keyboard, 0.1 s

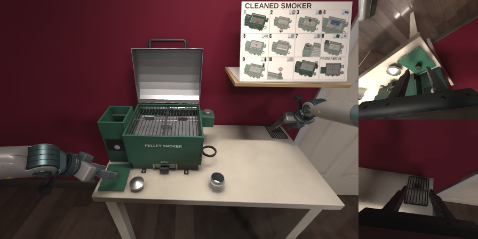R 567 556 738, 2 82 57, 100 0 -3, 72. L -281 540 423, 28 82 50, -87 0 49, 55. Base. Head -18 34. Camera 607, 0 56 83, 100 0 0

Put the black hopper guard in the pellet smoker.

R> f5 w3 L> d2 f8 w5
